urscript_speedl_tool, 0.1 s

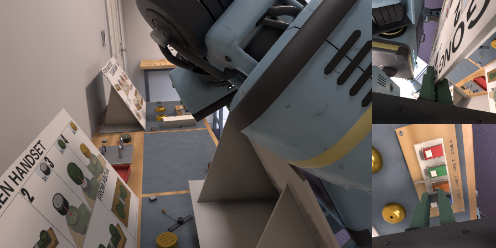R -18 396 1402, -1 100 -1, 99 1 12, 15. L 72 124 394, 30 65 69, -87 48 -7, 3. Base. Camera 460, -1 34 94, 100 3 0

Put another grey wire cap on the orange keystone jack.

speedl(in_tool([0.014, 0.028, 0.009, 0.00, 0.00, 0.00]), a=5) # right
rq_move(255) # right
speedl(in_tool([0.000, 0.000, 0.000, 0.00, 0.00, 0.00]), a=5) # left
rq_move(255) # left
set_base([0.000, 0.000, 0.00])
